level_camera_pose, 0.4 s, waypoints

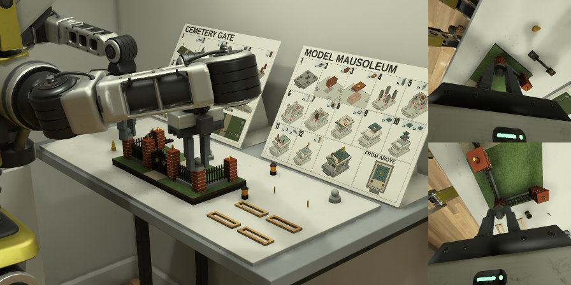R -52 528 1366, 0 100 0, 84 0 55, 25. L -229 529 1585, 0 100 0, 43 0 90, 25. Base. Camera 618, -1 33 94, 100 3 0
R487632592500600500584500555025 L443632646500600500543500590025 B500500500

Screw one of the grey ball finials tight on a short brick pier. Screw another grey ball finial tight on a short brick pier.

R487632592500600500573500569040 L443632646500600500525500597040
